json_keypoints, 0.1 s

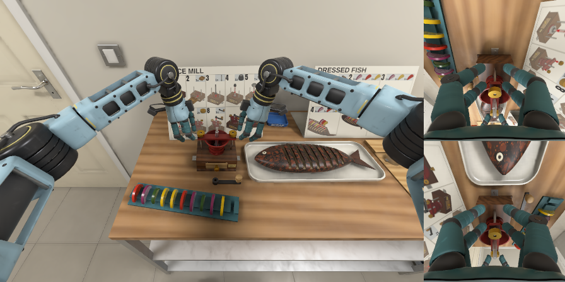R 567 -119 144, 0 21 -98, -100 0 0, 28, tips 19 -22 131, 19 22 131, -19 22 131, -19 -22 131. L 565 82 144, 0 -21 -98, 100 0 0, 28, tips 18 22 131, 19 -22 131, -19 -22 131, -19 22 131. Base. Head 0 46. Camera 136 0 553, 69 0 -72, 0 -100 0
{"right": {"points": [567.2, -143.9, 261.6, 591.3, -119.1, 144.2, 543.1, -119.2, 144.2], "thumb": [18.8, -22.4, 131.0], "index": [18.6, 22.1, 131.3], "middle": [-18.6, 21.9, 131.1], "ring": [-18.6, -22.0, 131.3]}, "left": {"points": [565.2, 106.6, 261.9, 589.2, 81.8, 144.5, 541.2, 82.0, 144.5], "thumb": [18.4, 22.0, 131.3], "index": [18.6, -22.3, 131.0], "middle": [-18.6, -21.9, 131.0], "ring": [-18.6, 22.1, 131.3]}, "base": [0.0, 0.0, 0.000], "head": [-0.001, 0.802]}

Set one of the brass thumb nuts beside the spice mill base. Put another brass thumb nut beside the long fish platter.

{"right": {"points": [567.6, -132.3, 264.0, 592.9, -113.7, 145.5, 542.1, -113.8, 145.5], "thumb": [18.8, -24.4, 131.0], "index": [18.6, 24.1, 131.2], "middle": [-18.6, 24.9, 131.1], "ring": [-18.6, -25.0, 131.3]}, "left": {"points": [565.6, 94.6, 264.4, 591.1, 76.1, 145.8, 539.9, 76.3, 145.8], "thumb": [18.4, 25.0, 131.3], "index": [18.6, -24.3, 131.0], "middle": [-18.6, -24.9, 131.0], "ring": [-18.6, 24.1, 131.3]}, "base": [-0.1, 0.1, 0.000]}
